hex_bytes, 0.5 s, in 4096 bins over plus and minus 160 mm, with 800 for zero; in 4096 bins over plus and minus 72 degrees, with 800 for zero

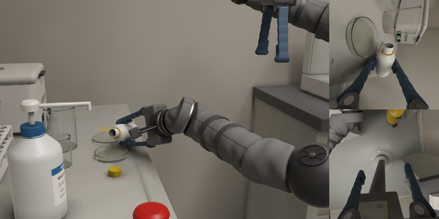R 265 114 888, 0 100 0, -7 0 100, 124. L -111 341 940, -67 38 64, -16 -91 37, 43. Camera 384, 0 28 96, 100 0 0

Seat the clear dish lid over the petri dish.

8008008008008008000008007FE7FC7F680580BBA9
